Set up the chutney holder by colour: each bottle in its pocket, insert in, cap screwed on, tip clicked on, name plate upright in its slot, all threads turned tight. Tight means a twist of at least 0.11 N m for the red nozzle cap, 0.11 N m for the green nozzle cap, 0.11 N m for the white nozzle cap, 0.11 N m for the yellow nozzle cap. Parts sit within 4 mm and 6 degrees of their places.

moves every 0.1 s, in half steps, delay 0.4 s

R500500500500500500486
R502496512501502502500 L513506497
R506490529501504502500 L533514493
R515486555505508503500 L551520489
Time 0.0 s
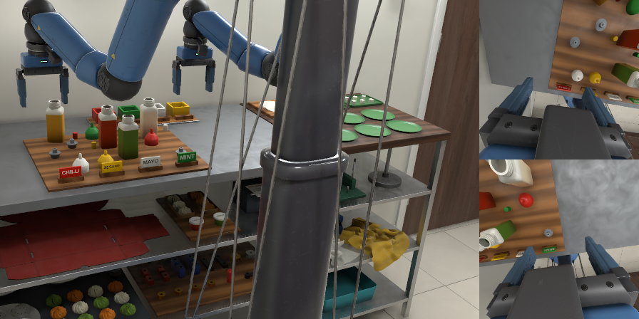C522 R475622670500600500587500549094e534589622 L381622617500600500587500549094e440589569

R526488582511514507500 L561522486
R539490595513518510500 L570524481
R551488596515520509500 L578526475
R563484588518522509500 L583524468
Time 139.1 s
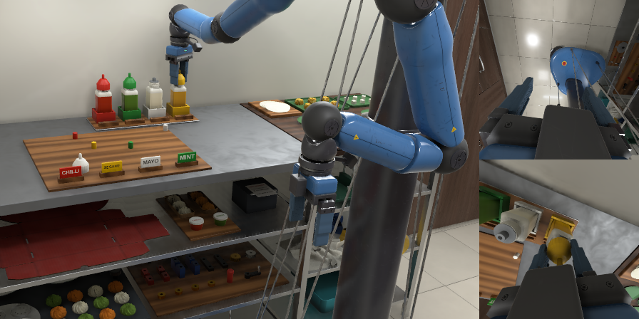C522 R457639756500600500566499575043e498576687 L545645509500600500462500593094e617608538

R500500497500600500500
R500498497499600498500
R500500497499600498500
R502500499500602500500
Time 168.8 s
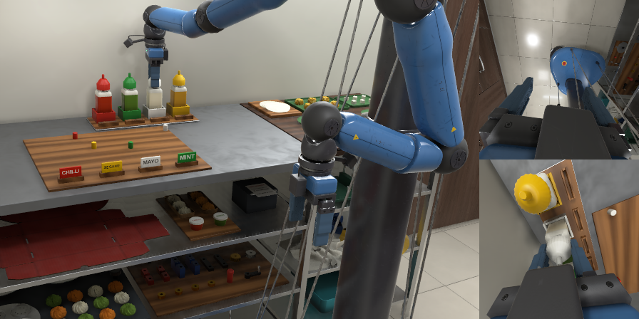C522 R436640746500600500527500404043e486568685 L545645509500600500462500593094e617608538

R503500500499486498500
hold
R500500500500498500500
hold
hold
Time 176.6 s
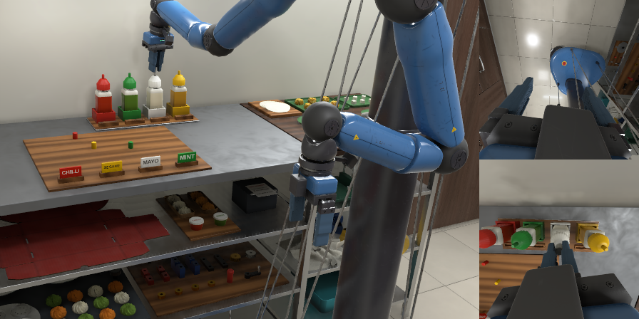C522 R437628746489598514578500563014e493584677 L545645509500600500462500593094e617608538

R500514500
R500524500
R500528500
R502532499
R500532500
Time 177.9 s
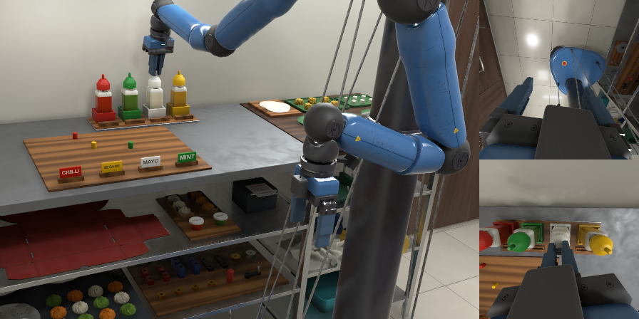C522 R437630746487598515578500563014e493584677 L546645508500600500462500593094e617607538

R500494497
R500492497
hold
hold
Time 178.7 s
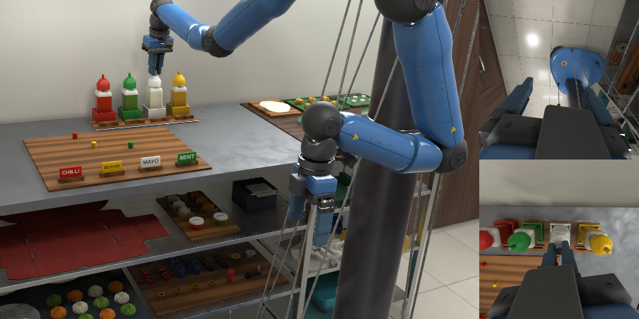C522 R436630746489598514578500563014e493584677 L545645509500600500462500593094e617608538

R502504499500500500516
R502502499
hold
hold
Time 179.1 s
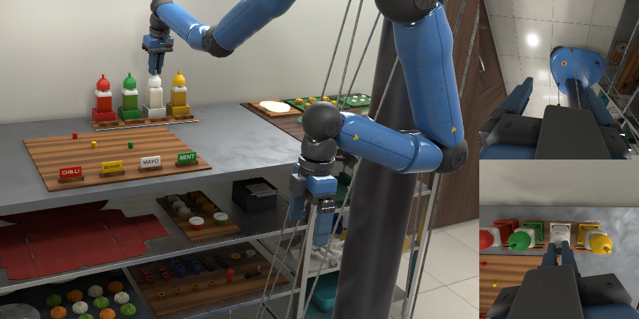C522 R436630746489598514578500563014e493584677 L545645509500600500462500593094e617608538

hold
hold
R500498500
R500482500
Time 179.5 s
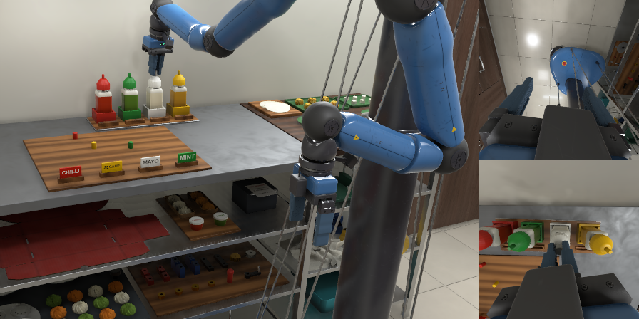C522 R437630746489598514578500563018e493584677 L545645509500600500462500593094e617608538

R502462496500498500500
R498446478500496500500
R494442455500494500500
R490458422500490500500
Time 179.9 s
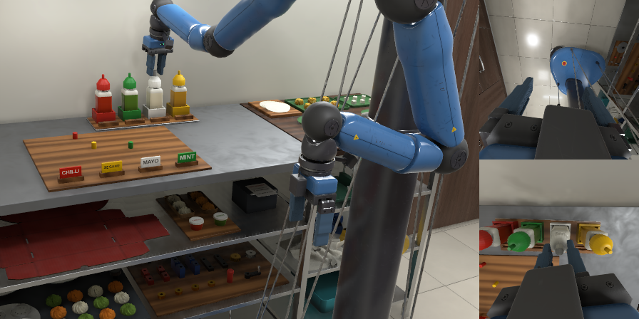C522 R437630746489598514578500563030e493584677 L545645509500600500462500593094e617608538

R487480399500486500500
R485502388500484500500
R487520386500482500504
R488536388499480498500
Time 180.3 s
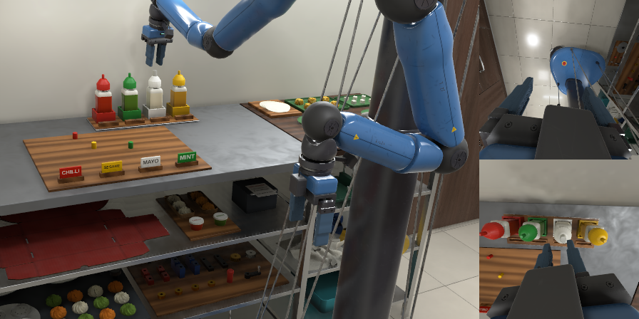C522 R436618739488598514575500566030e493588672 L545645509500600500462500593094e617608538

R489546390499480498500
R489552392500480500500
R490554397498480501500
R491558398497480500500
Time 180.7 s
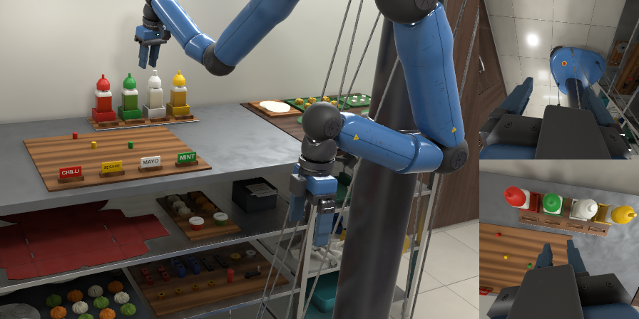C522 R433620715486598513566500575030e495599658 L545645508500600500462500593094e617608538

R493564400499480498500
R494570404499482498500
R496572413499484498500
R497576430498486501500
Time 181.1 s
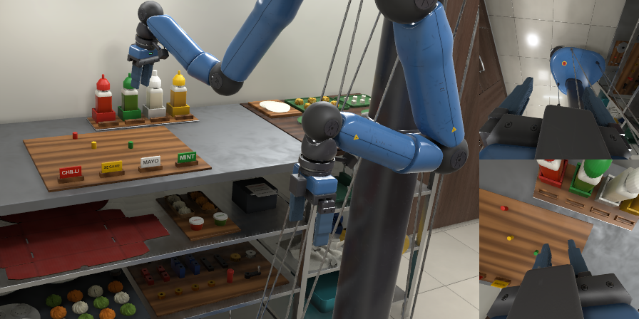C522 R431631692485598510554500584034e502607644 L545645509500600500462500593094e617608538

R499576452498488501500
R501562473
R500542490500496500500
R499522498
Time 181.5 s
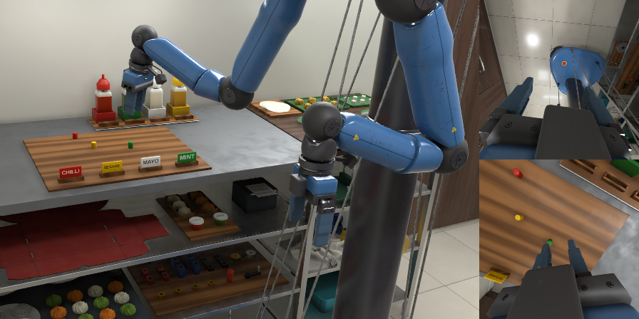C522 R430647672485598508542499591034e509612634 L545645508500600500462500593094e617608538

hold
hold
hold
hold
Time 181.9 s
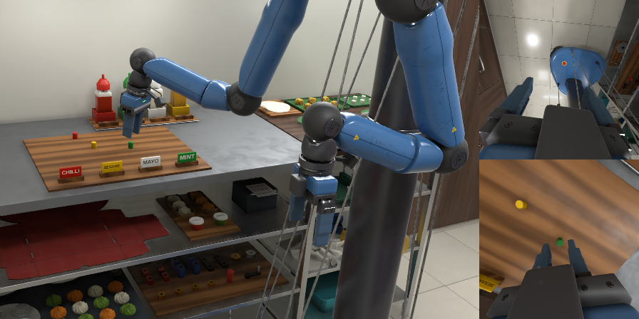C522 R430659666484599507537500593034e512613632 L545645509500600500462500593094e617608538

R501510502
R500520503500502500500
R498526501
R498526501
R502522499
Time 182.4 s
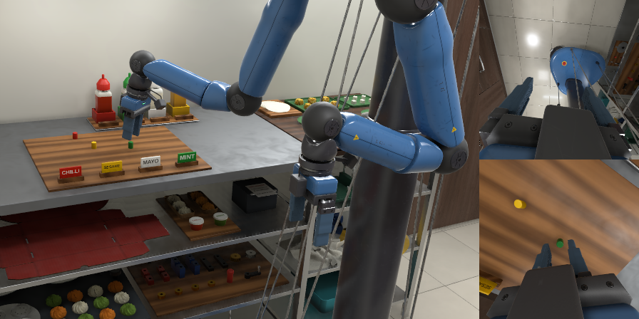C522 R429660666484598507537500593034e512613632 L545645509500600500462500593094e617608538

R502516499
R500508500
hold
hold
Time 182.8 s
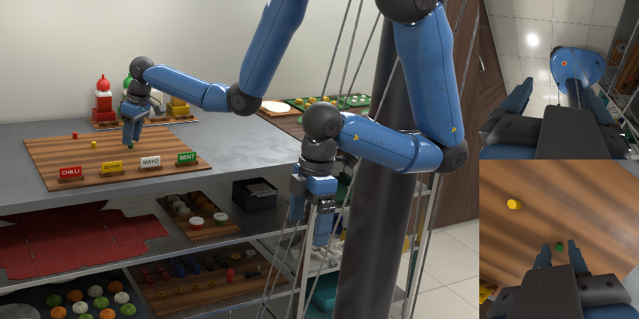C522 R429665667484598507538500592034e512613632 L545645509500600500462500593094e617608538

R500500500500500500466
hold
hold
hold
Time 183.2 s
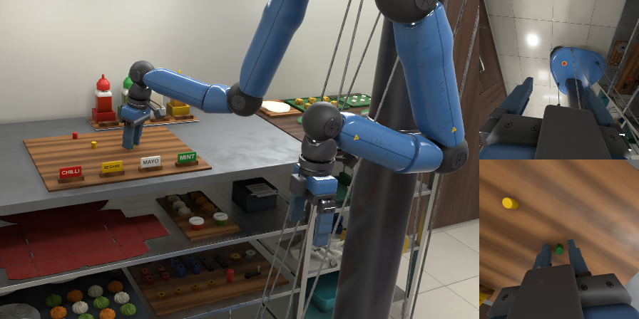C522 R429667667484598507538500592034e512613632 L545645509500600500462500593094e617608538

hold
hold
hold
hold
R501478502
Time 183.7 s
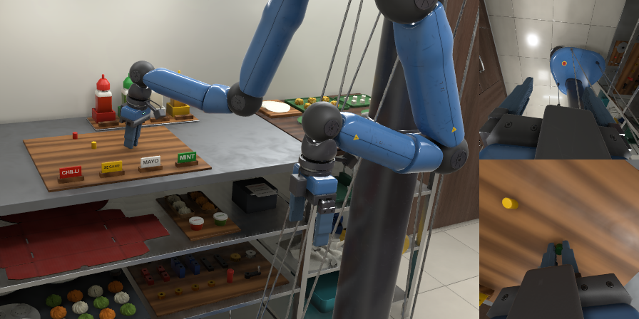C522 R429667667484598507538500592014e512613632 L545645509500600500462500593094e617608538

R499452508500502500500
R494428528500506500500
R491412549500508500500
R489406569499510498500
R488408580499514498500
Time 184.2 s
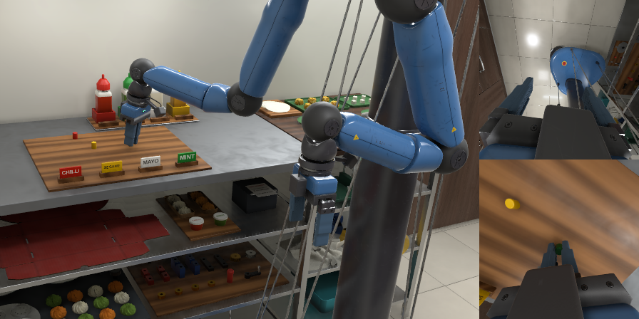C522 R429662667484598507539500592014e512613633 L545645509500600500462500593094e617608538

R486414587500516500500
R484418591500516500500
R482420595502516499500
R482424598502516499500
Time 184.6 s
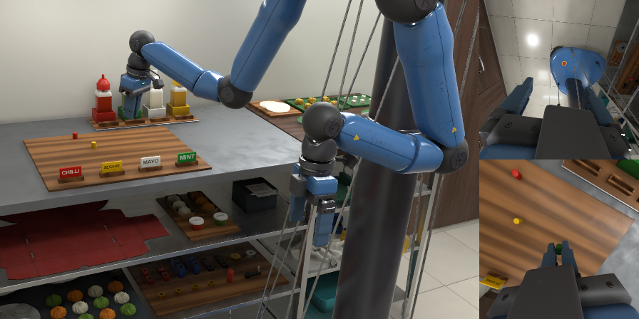C522 R427642681485599508546500589014e503609641 L545645508500600500462500593094e617608538

R482432601500516500500
R480440605501516502500
R480456610501516502500
R478474612501514502500
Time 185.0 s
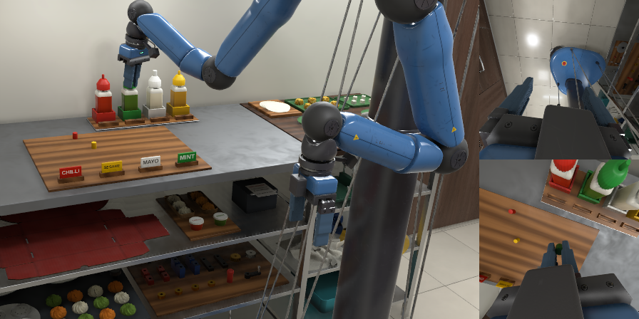C522 R423624702486599510557500582014e491598654 L545645509500600500462500593094e617608538

R482506595503510500500
R486534571503506500500
R492548538501504502500
R496542511
